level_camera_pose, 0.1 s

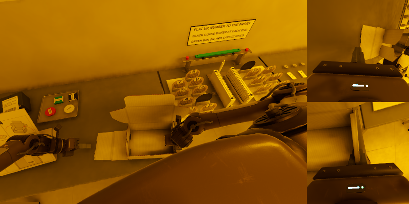R 107 755 256, -1 97 24, 100 0 6, 9. L -327 761 231, 62 75 22, 76 -65 5, 0. Base. Camera 787, 0 83 55, 100 0 0
R527689314499597524600500506009 L418690308562575522576435505000 B500500500

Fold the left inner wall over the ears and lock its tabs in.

R527688314499597524600500505000
